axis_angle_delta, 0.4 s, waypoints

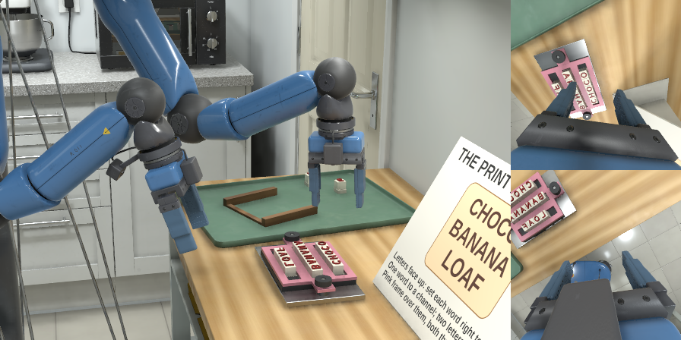R 404 -158 149, 34 6 -94, 17 -99 0, 94. L 585 110 131, 6 -1 -100, 100 4 6, 70. Base. Camera 866 -1338 661, -28 91 -31, 96 29 0

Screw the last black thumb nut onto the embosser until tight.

done
